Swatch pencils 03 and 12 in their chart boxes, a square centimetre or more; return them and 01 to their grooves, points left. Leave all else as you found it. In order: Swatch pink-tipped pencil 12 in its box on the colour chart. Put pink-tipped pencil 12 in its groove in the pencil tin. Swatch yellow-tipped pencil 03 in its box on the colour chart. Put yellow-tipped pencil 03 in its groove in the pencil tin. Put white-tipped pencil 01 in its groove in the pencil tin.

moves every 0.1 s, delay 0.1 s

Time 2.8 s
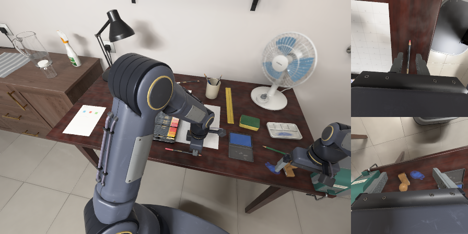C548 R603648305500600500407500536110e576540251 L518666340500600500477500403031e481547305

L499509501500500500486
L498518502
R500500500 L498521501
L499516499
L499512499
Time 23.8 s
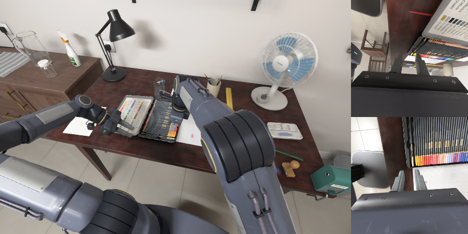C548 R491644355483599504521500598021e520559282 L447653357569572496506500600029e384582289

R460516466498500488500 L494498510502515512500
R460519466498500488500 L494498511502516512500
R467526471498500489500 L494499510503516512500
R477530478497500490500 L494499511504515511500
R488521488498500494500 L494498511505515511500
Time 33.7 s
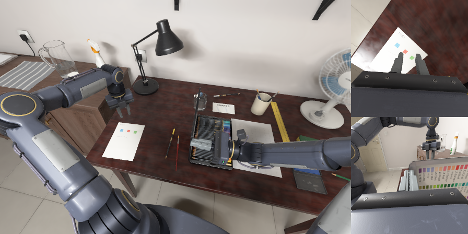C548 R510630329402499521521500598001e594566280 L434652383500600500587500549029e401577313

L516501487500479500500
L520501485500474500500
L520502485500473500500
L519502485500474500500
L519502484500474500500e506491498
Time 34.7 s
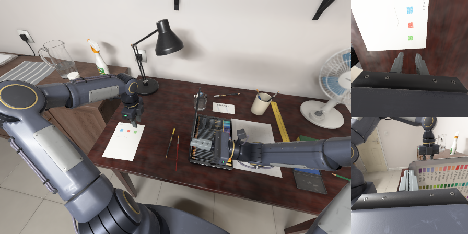C548 R510629329402499521521500598001e594566280 L451655370500600500525500597029e408566311

L519502484500473500500
L519502485500474500500
L519502485500474500500e508494501
L519502485500474499500e508495501
L518502485500473500500e509494501
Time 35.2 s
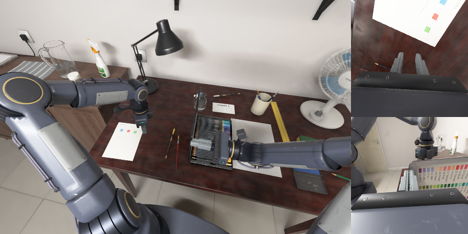C548 R510629329402499521521500598001e594566280 L461656362499600500478500597029e413561311

L519501485500473500500e511494502
L520502485500474500500
L520503484500474500500
L519503485500474500500
L518503485500474499500
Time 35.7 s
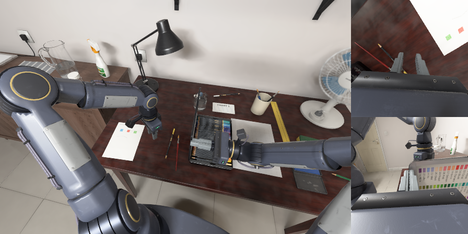C548 R510629329402499521521500598001e594566280 L470658355499600500435500576029e419558312

L518503485500473499500
L519504485500473500500
L519507485500474500500e512500509
L519514485500477500500
L517519486500482500500
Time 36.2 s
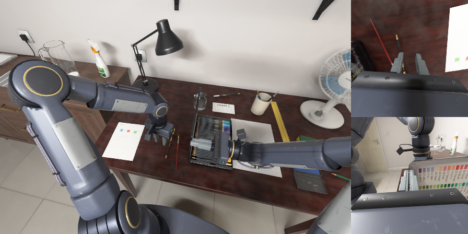C548 R510629329402499521521500598001e594566280 L480661348500600500408500538029e426556314

L511514490500490500500
L504505495
hold
hold
hold
hold
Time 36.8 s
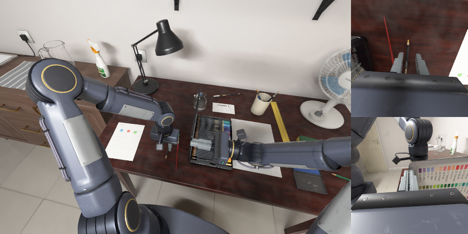C548 R510630329402499521521500598001e594566280 L485666344500600500403500522029e430558319

L499499500
hold
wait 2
L503509498500499500488
L505518497
L504520497500499500500
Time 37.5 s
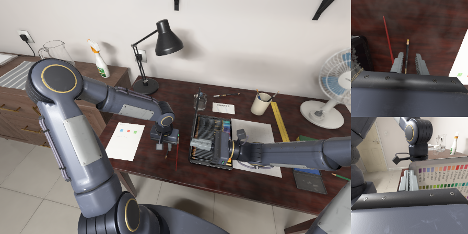C548 R510630329402499521521500598001e594566280 L485667344500600500402500522029e430558320

L502515499
L501510499
L500506499
L500503499
hold
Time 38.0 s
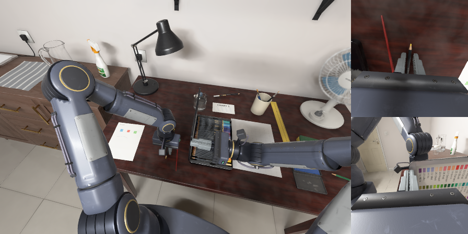C548 R510630329402499521521500598001e594566280 L486675343500600500402500521017e433562324

L500501499500500500483
hold
hold
hold
hold
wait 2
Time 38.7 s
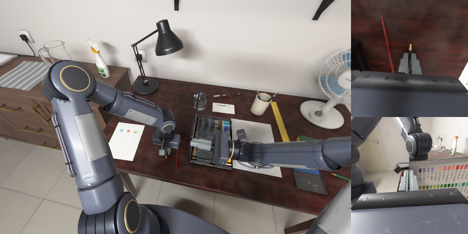C548 R510630329402499521521500598001e594566280 L486675343500600500402500521006e433562325

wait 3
L493483504500503500500
L486468511500506500500e481487478
L474466520500510500500e476489476
L465476527500514500500e476496481
L458483533500516500500e477500486
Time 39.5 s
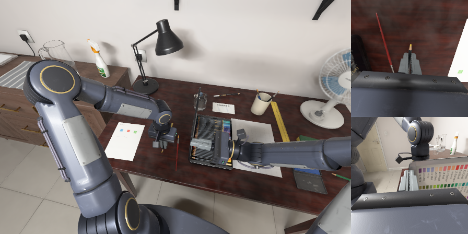C548 R510629329402499521521500598001e594566280 L481666348500600500404500529006e427558318

L457488534500516500500e480504491
L456491534501515500500e482507495
L457492534501515501500e483510498
L457492533501516501500
L458492533500516500500
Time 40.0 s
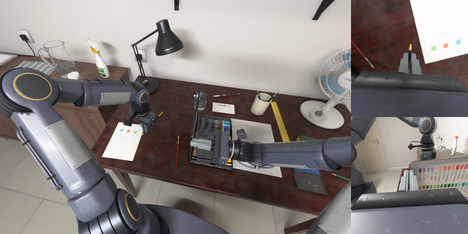C548 R510629329402499521521500598001e594566280 L458659366500600500416500554006e416561313

L458492532500515500500
L463494529500512501500
L477496517501507501500
L493498505
hold
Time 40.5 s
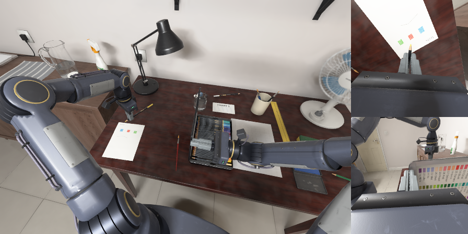C548 R510629329402499521521500598001e594566280 L440656380500600499430501571006e411566314

hold
hold
hold
L501499499
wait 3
R495501500499500496500
R489502501498500491500
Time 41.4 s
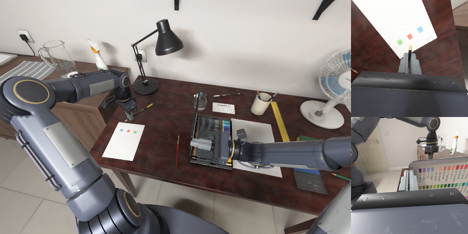C548 R510629329402499521521500598001e594566280 L440656381500600500430500572006e411566314

R481503503497500486500
R477505504496500483500
R475507504496500481500
R475508504496500480500
R476510504496500481500 L501499499
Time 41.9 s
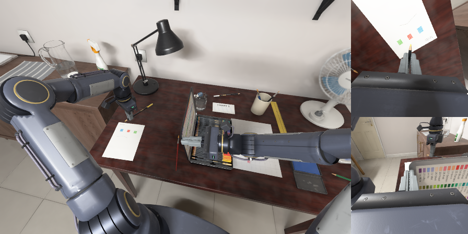C548 R500631331405524521521500598001e584557277 L440656381500600500430500572006e411566314

R477512504496500481500
R477513504496500481500
R479514504496501482500
R480516504496501482500
R480517504496501482500
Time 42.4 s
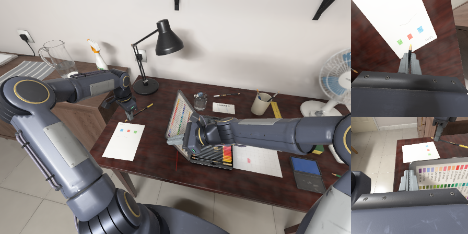C548 R488637334419556517521500598001e567549276 L440656381500600500430500572006e411566314

R482518504496501482500
R483518503496501483500
R484519503496501482500
R485520502496501483500
R486521502496501483500
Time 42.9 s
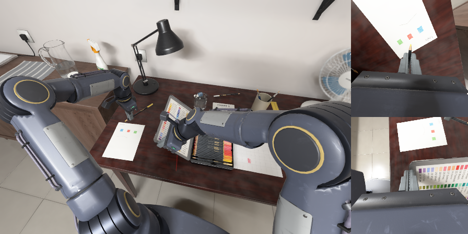C548 R478647336442581513521500598001e540548276 L440656381500600500430500572006e411566314

R487522501496500483500
R489523501496500483500
R491524500496500482500
R493525500496500482500
R494524499497500483500
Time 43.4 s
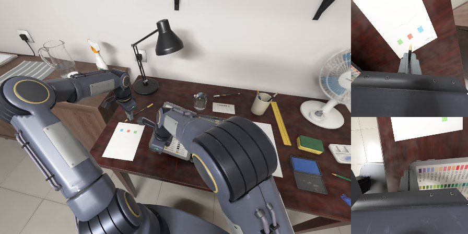C548 R473659337473596506521500598001e513557274 L440656381500600500430500572006e411566314

R496525499497500483500
R498524499497500483500
R499521499497500486500
R500515499498500491517
R500508498499500496500
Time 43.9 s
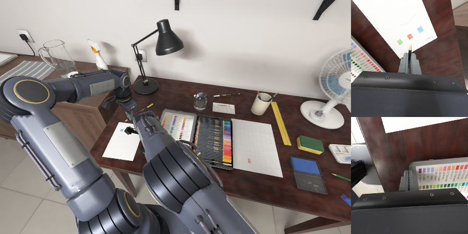C548 R471671338504600500521499598001e496574275 L440656381500600500430500572006e412566314

hold
R500500499
hold
hold
hold
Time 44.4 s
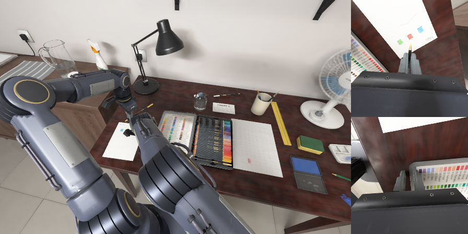C548 R471674337508600499521500598018e494576276 L440656381500600500430500572006e412566314

hold
R505479500500491500507
R513459501500480501519
R531458504500471501500
R550470506500464501530 L502497498500501500500
R561484508500462501500 L512485495501503499500
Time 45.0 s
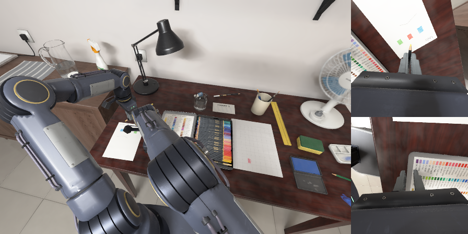C548 R477661339507600501497500600023e501567274 L440656381500600500430500572006e412566314

R566492509500461501522 L525474490503505497500
R565498508499461500500 L539476484504508496500e504486488
R565499509499460500511 L549487480504510495500e504490492
R564499509499461500500 L553496478504510494500e506494497
R565499509500461500512 L555498478504510494500e507495500
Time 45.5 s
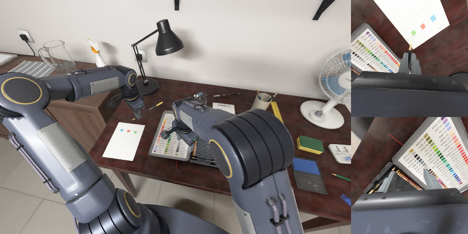C548 R509657344504600504433500574071e525554279 L455648375505600505438500579006e413561310

R566499508500461500500 L556499477504510494500e507497504
R565499508499461500511 L555499477504510493500
R566500509499461500500 L555500477503510493500
R566499509499460500511 L555500477503510493500
R565499508499461500500 L555500477503510493500
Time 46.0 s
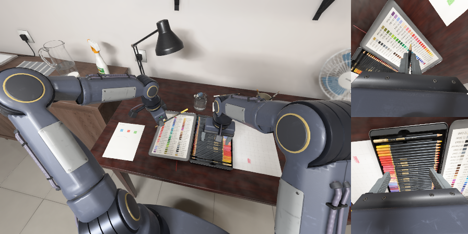C548 R543658349500600504401500514094e553553283 L483648364518598509453500588006e418559312

R565499508499461499505 L555500476503511493500e514507517
R566500508499461499500 L555499477503511493500e516509520
R565500508499461499500 L554499477502510493500
R564500508500461499500 L554499477502510493500
R564503508500461499500 L554500476502510493500
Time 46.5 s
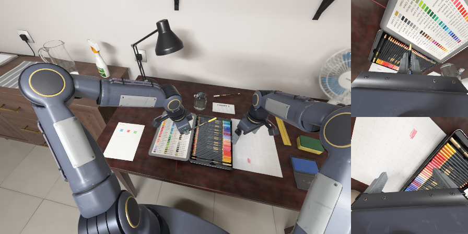C548 R577657353499600501415500447110e576559284 L511648352531595510471500596006e426561320

R561511508500462499500 L554500477501510493500
R555521507499463499500 L553499477501510492500e529513521
R540529505500468499500 L555499476501510492500e532515521
R521530502500476499500 L553499476501510492500
R508525500501486499500 L553499476501510493500
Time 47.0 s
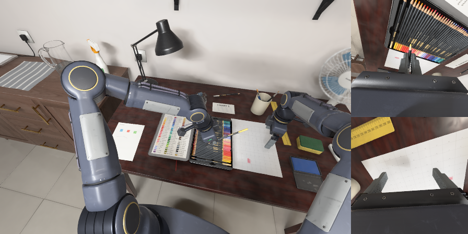C548 R606665357499600500466499406110e592573287 L539648340544590505488500599006e441566330

R502519500500494499500 L553500476500510493500
R500513500 L553501476500510492500e539519514
R499509500500500500500 L553504476500510492500e538523514
L549512477500510492500
R499503499 L545522480499510492500
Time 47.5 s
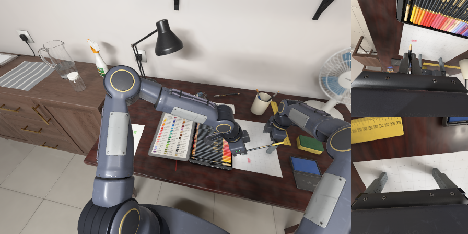C548 R608675358500600500478500402110e595579290 L567649328555583496507500600006e462574338

L531534486499509493500
L516539492499508494500
L505527497500505496500
L500509500
hold
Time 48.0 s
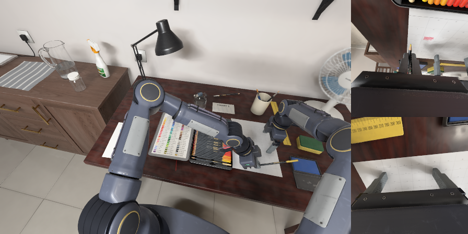C548 R608675358500600500478500402110e595579290 L582665322563577486522500598006e474589343

hold
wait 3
L498499500
hold
hold
hold
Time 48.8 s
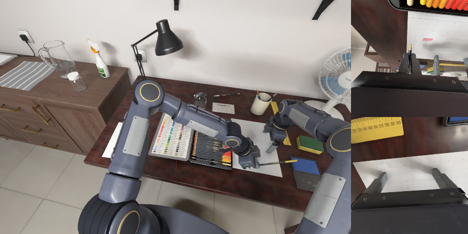C548 R608675358500600500478500402110e595579290 L581665322563577486522500598006e473589343

L499507498498500493500
L499514496497500486500
L499513496497500488500
L501507498
L502503504
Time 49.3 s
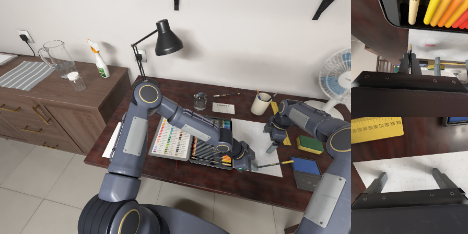C548 R609675358500600500478500402110e595579290 L581669321572567484522500598006e471593345

L503501510
L503501515
L503500515
L501500503
L498500490e503494498
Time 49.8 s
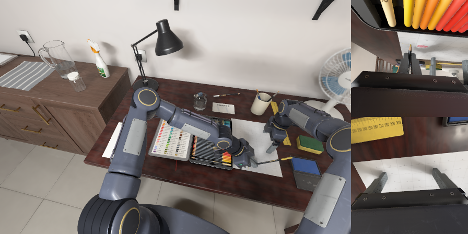C548 R608675358500600500478500402110e595579290 L583670326573567483522500598006e469600347

L497500482
L497500483
L500500495
L502500508
L504500516
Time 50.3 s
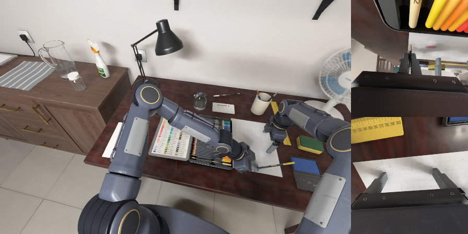C548 R608674358500600500478500402110e595579290 L582670321573567484522500598006e472594345

L503500515
L501500503
L498500490
L497500482
L497500484
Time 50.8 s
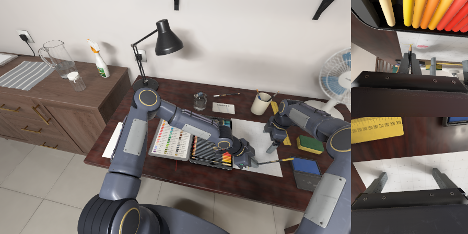C548 R608674358500600500478500402110e595579290 L583670324573567484522500598006e470598346

L500500496
L503500508
L504500516
L503500515
L501500503
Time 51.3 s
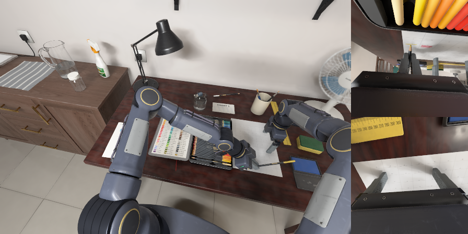C548 R608674358500600500478500402110e595579290 L584670324572567484522500598006e471598346

L499500490
L497500482e508485495
L497500483e507486495
L499500495
L502500508
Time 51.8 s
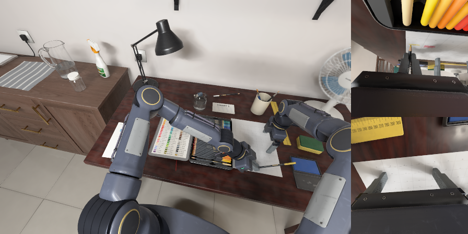C548 R608675358500600500478500402110e595579290 L583670321573567484522500598006e473595345

L503500517
L504500514
L501500503
L499499490
L497500483
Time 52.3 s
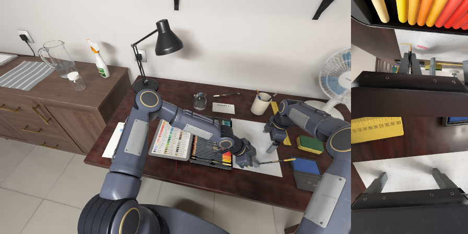C548 R608674358500600500478500402110e595579290 L585670326573567483522500598006e471601347

L497500483
L499500495
L502500508
L504500516
L503500515
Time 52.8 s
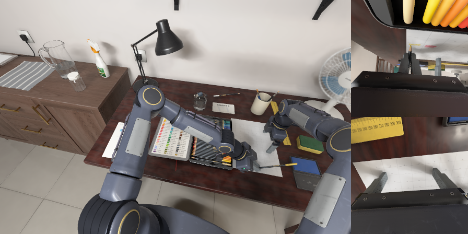C548 R608674358500600500478500402110e595579290 L584670322572567484522500598006e473597346

L501500503
L498500490
L497500482
L497500484e508486495
L500500495
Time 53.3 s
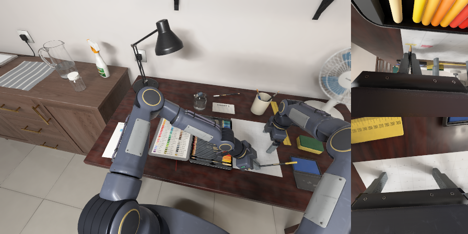C548 R608674358500600500478500402110e595579290 L585670322573567484522500598006e473596345

L502500509
L504500515
L503500515
L501500503
L498500490
